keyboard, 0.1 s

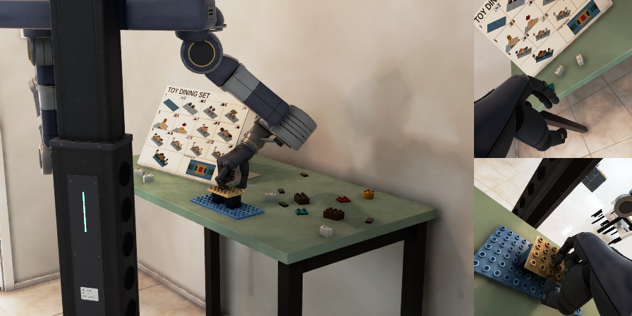R -24 610 2030, -13 99 -6, -82 -14 -56, 12, tips 17 28 106, 18 65 105, 6 45 63, -10 42 56, -22 41 51. L -487 526 2257, 0 100 0, -78 0 -63, 41, tips 15 -18 124, 24 -75 126, 7 -75 126, -10 -40 66, -21 -39 60. Base. Camera 1413, 0 24 97, 100 1 0

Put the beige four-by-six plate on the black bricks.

R> r2 x12
